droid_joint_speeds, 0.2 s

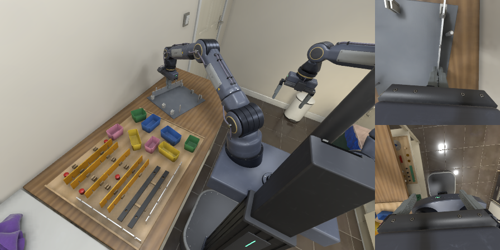R joints -43 25 12 100 -17 74 62, 305 52 284, 0 0 -100, 0 -100 0, 110. L joints 49 51 -18 48 3 65 104, 380 705 51, -1 0 -100, 30 95 0, 2. Torso joints 573. Base. Camera -503 248 695, 68 21 -70, 43 -89 15

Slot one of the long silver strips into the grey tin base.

[0.00, 0.00, 0.00, 0.00, 0.00, 0.00, 0.00, 0.00, 0.04, 0.02, 0.02, 0.06, 0.03, -0.10, -0.03, 1.00, 0.000, 0.000, 0.000, 0.00]
